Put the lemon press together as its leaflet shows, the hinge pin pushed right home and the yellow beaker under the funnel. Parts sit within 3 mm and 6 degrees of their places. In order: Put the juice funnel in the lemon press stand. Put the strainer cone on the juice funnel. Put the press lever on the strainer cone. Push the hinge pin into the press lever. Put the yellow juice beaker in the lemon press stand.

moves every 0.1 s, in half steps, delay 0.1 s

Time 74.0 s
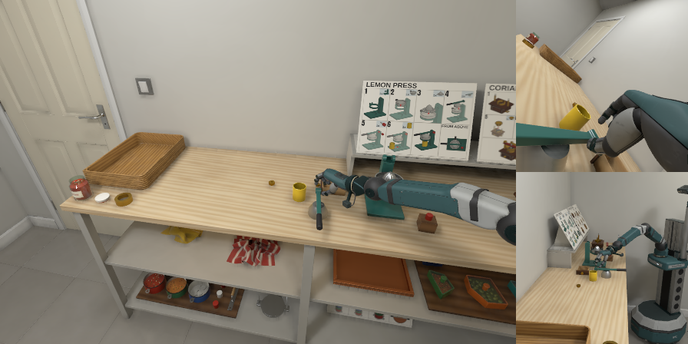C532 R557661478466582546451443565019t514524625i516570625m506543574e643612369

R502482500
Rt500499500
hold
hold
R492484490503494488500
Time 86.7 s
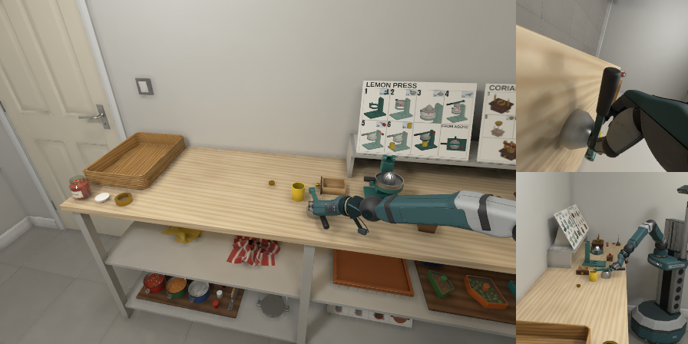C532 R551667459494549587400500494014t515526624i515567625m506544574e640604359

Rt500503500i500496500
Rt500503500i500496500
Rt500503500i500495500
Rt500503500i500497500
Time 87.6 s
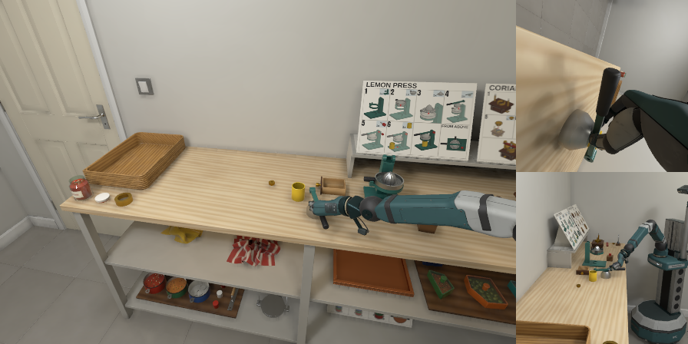C532 R551667459494549587400500493005t515532624i516559625m507544574e640604359

R502494500t501507498m500500497
R502482500t501508498i501491497m500500497
R502472502t501511497i502489496m500500497
R502470500t500512497i502489496m500500497
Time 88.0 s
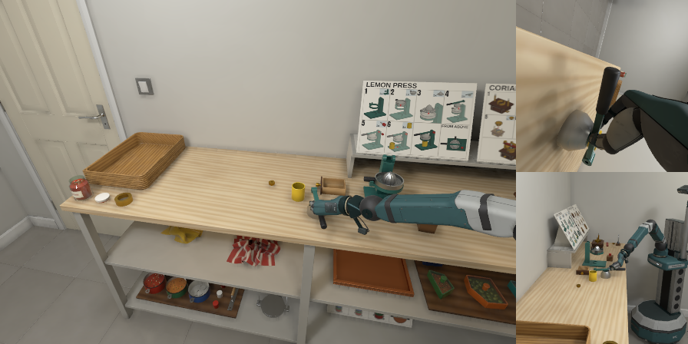C532 R551666459494549587400500493005t516531624i516558625m507544570e640604359

R500478500t500514496i502488496m500500497
R500488500i502487496
Rt500515495i502486495
Rt500516495i503485494
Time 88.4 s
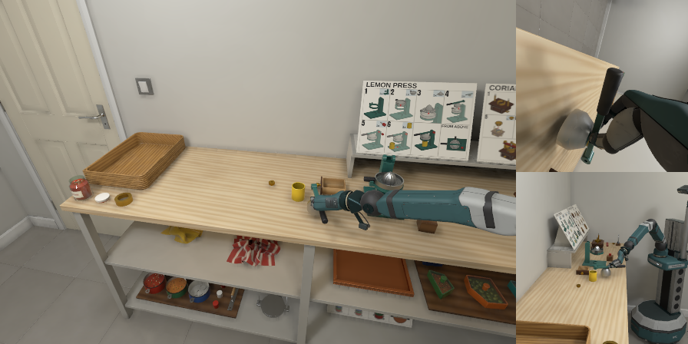C532 R551662459494549587400500494004t516532624i516558625m507544566e641603358

Rt500517494i503484493
R509486496t500518494i503483493
R523468491t500519494i502482493
R542444487502502500500t501520493i503481492
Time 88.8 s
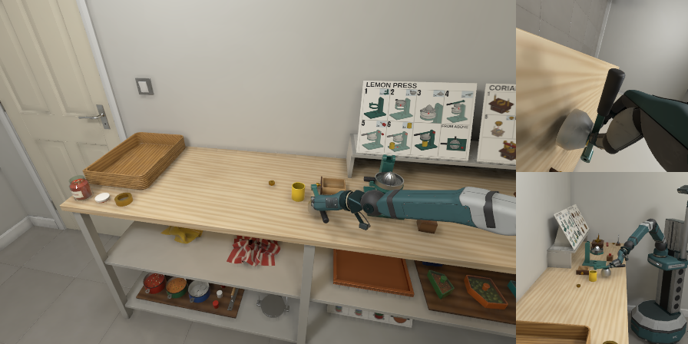C532 R551661459494549587400500494004t516532624i517557625m507544566e642602358

R556428486504504499500
R568422489502506498500t501521492i503479491
R579426495502508498500t502522492i501478490m500500499
R587432505501510496500t502523491i498477489
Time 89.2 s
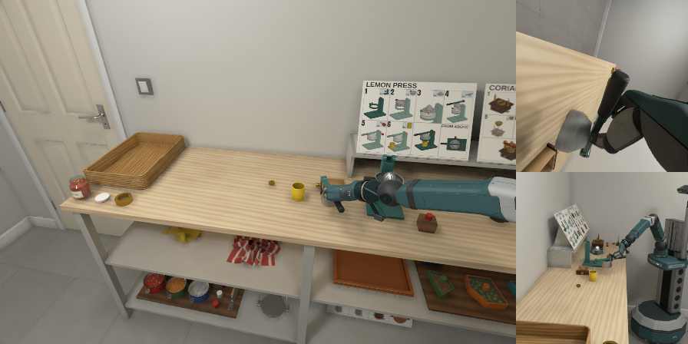C532 R563647456497547588400500496003t515533624i522557626m507544566e650592351

R591436513501512496500t506523491i498477488
R594444517501512496500t506525490m500501499
R596446522501514496500t506526490i504475488
R597448524501514496500t505527489i505475488
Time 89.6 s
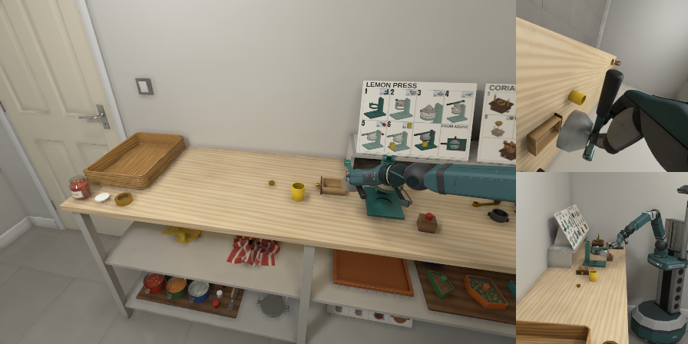C532 R582634458504546589400502503003t515532624i516557625m507544565e661584345

R599452525501514496500t503528488i505474487m500500499
R599460525502516498500
R597470526504514499500
R579490522506512499500
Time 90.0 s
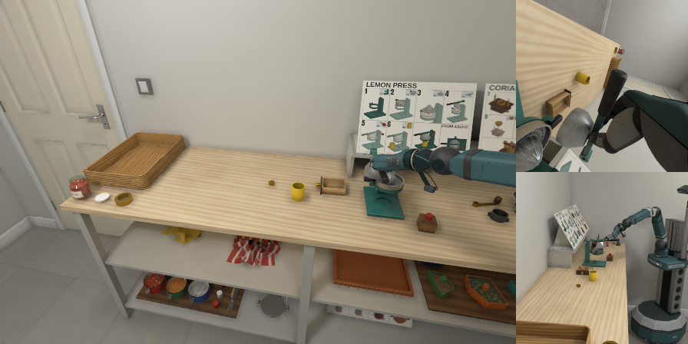C532 R602624463514545588401504514004t516532624i516557625m507545564e669580340

R556510517510508502500
R532516511510504502500
hold
hold
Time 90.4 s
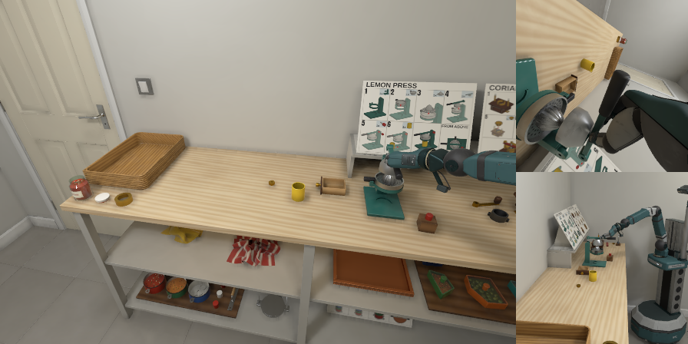C532 R614624466519540590402502520004t517533624i516557625m507545564e672579339

hold
R502500500500500500500
hold
hold
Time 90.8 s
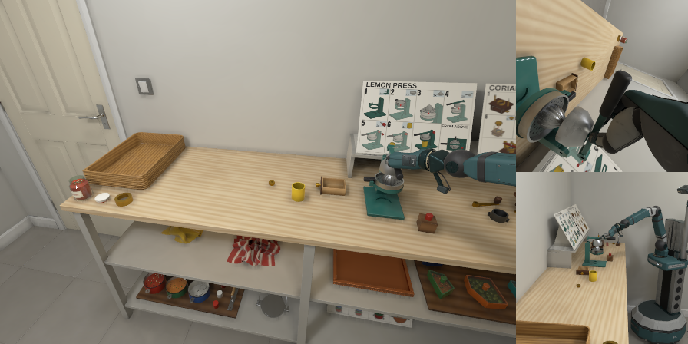C532 R615625467520540590402502520004t516533624i516557625m507545564e672579339

R500498498
hold
R502502498502500498500
R507510497505498495500
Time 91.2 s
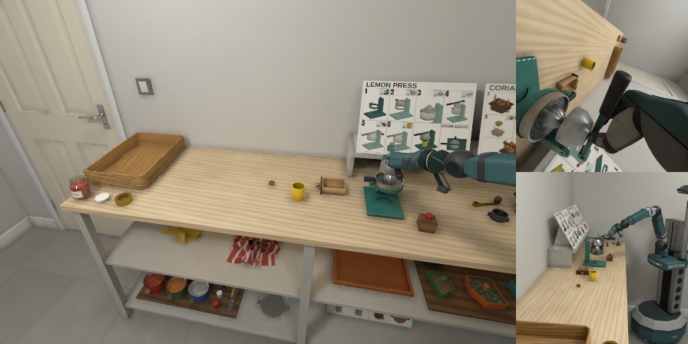C532 R615625467520540590402502520004t516533624i516557625m507545564e673579339

R507518497506498493500
R504524499
R502526500502500500500
R500524500t501528488i505473487m500500499
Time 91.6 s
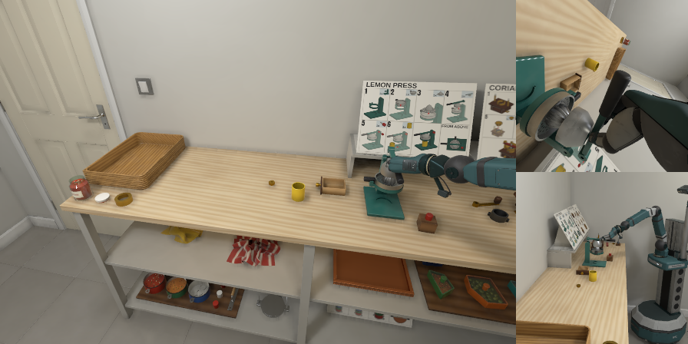C532 R616628466520536591402505519004t516533624i516557625m507545564e672579339

R500518498500500500500
hold
hold
R500498500
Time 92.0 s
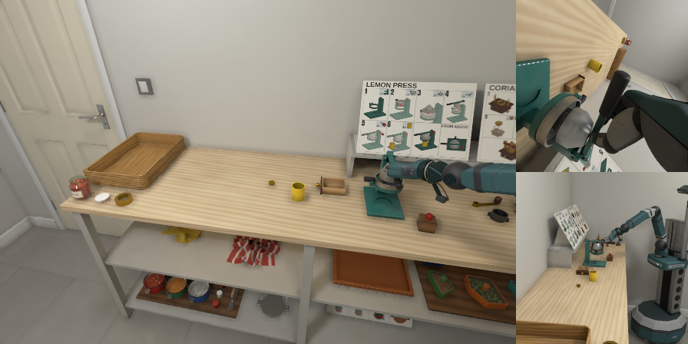C532 R616632466520536591402504519003t516533624i516557625m507545563e672579340

hold
hold
hold
R502506498500502502500
R504512499501502504500
